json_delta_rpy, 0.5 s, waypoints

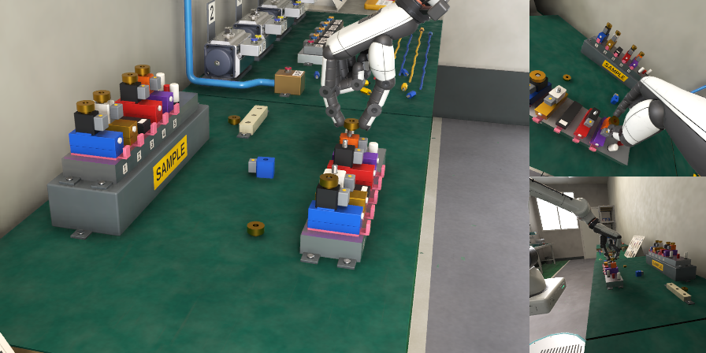R 504 67 132, 1 0 -100, 100 2 1, 9, tips 22 44 176, 22 86 178, 9 64 89, -15 61 79, -31 59 72. Base. Camera 350 1157 517, 24 -88 -41, -96 -27 2

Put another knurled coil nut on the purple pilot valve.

{"arm": {"position": {"x": 0.2, "y": -0.3, "z": -9.5}, "rotation": {"roll": 0.0, "pitch": -0.2, "yaw": 0.0}, "grip": 0.00, "thumb": {"thumb_x": 2.0, "thumb_y": 12.1, "thumb_z": -3.1}, "index": {"index_x": 2.1, "index_y": -10.8, "index_z": -3.5}, "middle": {"middle_x": -0.1, "middle_y": 0.0, "middle_z": -0.1}, "ring": {"ring_x": -0.4, "ring_y": 0.5, "ring_z": -0.6}, "little": {"little_x": 1.0, "little_y": -0.5, "little_z": 0.3}}, "base": {"forward": 0.1, "left": 0.0, "turn_left": 0.0}}
